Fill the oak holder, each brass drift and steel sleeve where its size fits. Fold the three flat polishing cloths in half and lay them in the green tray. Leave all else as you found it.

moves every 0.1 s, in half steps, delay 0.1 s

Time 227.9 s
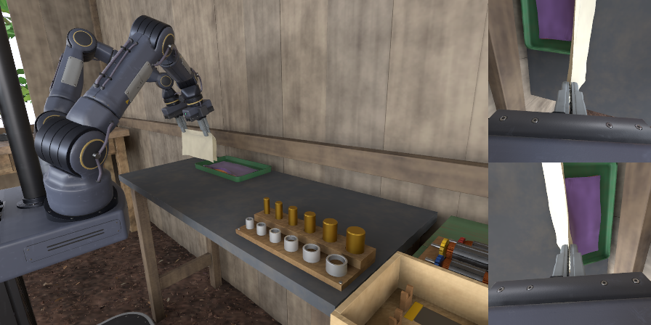C515 R464547535525594521572467561002e443468449 L434547571525595521428532439002e355457526

R544500500506500492500 L544498500508500491500
R546500498506500492500 L544498500508500491500
R547500500508500491500 L546500498508500491500
R547500500508500491500 L547500500506500492500
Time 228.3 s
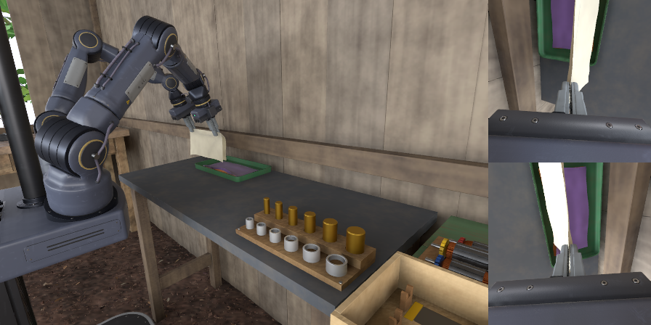C515 R472548536530592525570461560002e445468447 L442547571530592525430539440002e361458527

R545500501508500491500 L545502501506500492500
R544500503506500492500 L545500504508500491500
R544502503506500492500 L545502504508500491500
R545502504506500492500 L544502503506500492500
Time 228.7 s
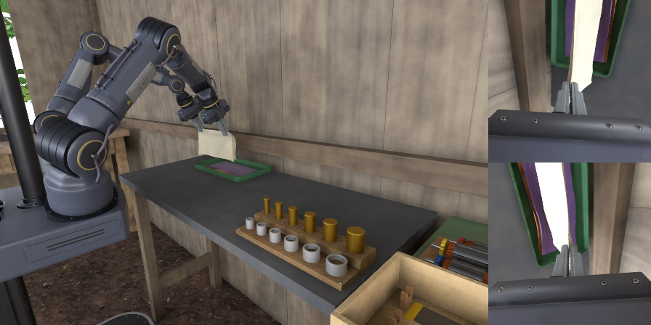C515 R482548537535589529568455558002e447469447 L452548572535589529432546442002e366460527

R545502504506500492500 L542502504506500492500
R544504505506500492500 L542502507506500492500
R542504507506500492500 L542502507506500495500
R542504507506500495500 L542504507506500495500
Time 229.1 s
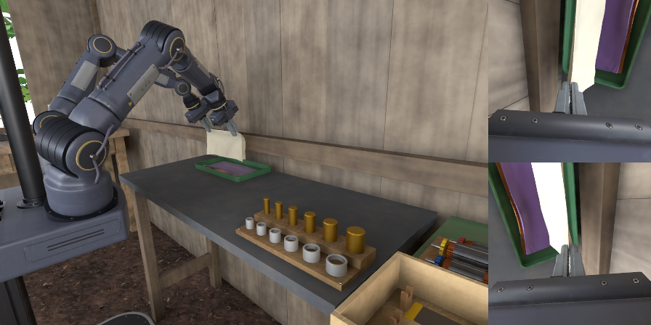C515 R491549539540586533565449556002e449472448 L461549574539586533434551444002e373463527

R540504508506500495500 L540504508505498493500
R539510509503500495500 L539508509505500493500
R537516510503500495500 L537516510505500496500
R537520510503500495500 L539520512505500496500
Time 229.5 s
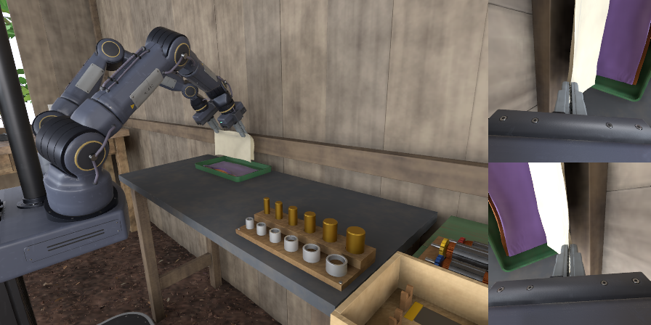C515 R500551541542584535563445554002e452476450 L469551576542584535436555446002e379467528

R533520509505500496500 L532518510503500495500
R525516508 L525516508
R515510506503500497500 L515510506
R510506502 L510506502502500499500
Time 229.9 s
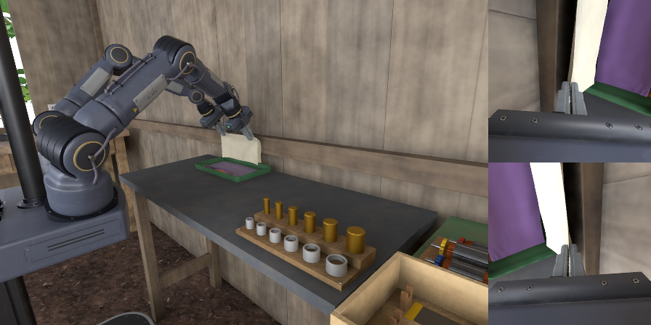C515 R505555543544582537562443553002e454480452 L475555578544582536437557447002e384472529

hold
hold
L499498498
hold
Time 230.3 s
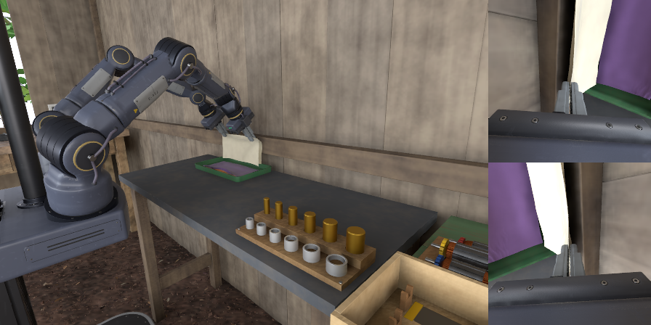C515 R506556543544582537562442553002e454480452 L476555578544582537438557447002e385472529

hold
hold
hold
hold
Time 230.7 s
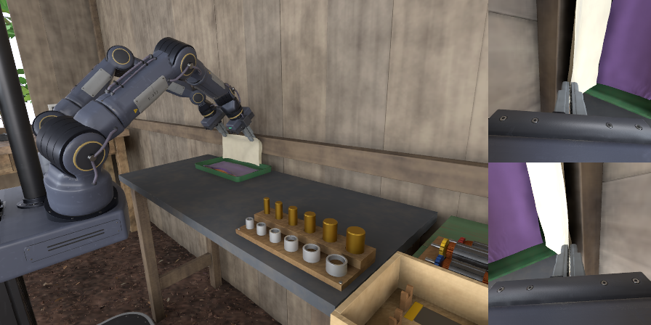C515 R506556543544582537562442553002e454480452 L476556578544582537438557447002e385472529

hold
hold
hold
hold
hold
